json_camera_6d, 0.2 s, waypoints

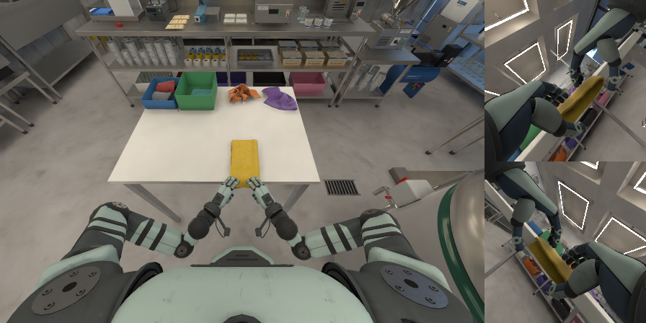R 39 113 664, -38 -17 91, -32 -90 -30, 55, tips 13 5 105, 18 73 106, 3 73 105, -11 74 103. L -32 112 664, 39 -16 91, -33 89 30, 56, tips 13 -5 104, 17 -73 105, 3 -74 105, -10 -74 102. Base. Head 0 56. Camera 1411, 0 -56 -83
{"right": {"position": [0.039, 0.113, 0.664], "rotation": [-0.866, 0.409, -0.286, -0.325, -0.897, -0.300], "gripper": 0.055, "thumb": [0.013, 0.005, 0.105], "index": [0.018, 0.073, 0.106], "middle": [0.003, 0.073, 0.105], "ring": [-0.011, 0.074, 0.103]}, "left": {"position": [-0.032, 0.112, 0.664], "rotation": [0.857, 0.418, -0.300, -0.333, 0.895, 0.298], "gripper": 0.056, "thumb": [0.013, -0.005, 0.104], "index": [0.017, -0.073, 0.105], "middle": [0.003, -0.074, 0.105], "ring": [-0.010, -0.074, 0.102]}, "base": [0.000, 0.000, 0.000], "head": [0.000, 0.978]}

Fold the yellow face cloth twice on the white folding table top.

{"right": {"position": [0.042, 0.105, 0.670], "rotation": [-0.871, 0.405, -0.278, -0.320, -0.897, -0.305], "gripper": 0.056, "thumb": [0.013, 0.005, 0.104], "index": [0.018, 0.074, 0.106], "middle": [0.003, 0.073, 0.105], "ring": [-0.011, 0.074, 0.103]}, "left": {"position": [-0.031, 0.105, 0.668], "rotation": [0.864, 0.416, -0.284, -0.332, 0.895, 0.300], "gripper": 0.056, "thumb": [0.013, -0.005, 0.104], "index": [0.017, -0.073, 0.105], "middle": [0.003, -0.074, 0.105], "ring": [-0.010, -0.074, 0.102]}, "base": [0.000, 0.000, 0.000], "head": [0.000, 0.978]}
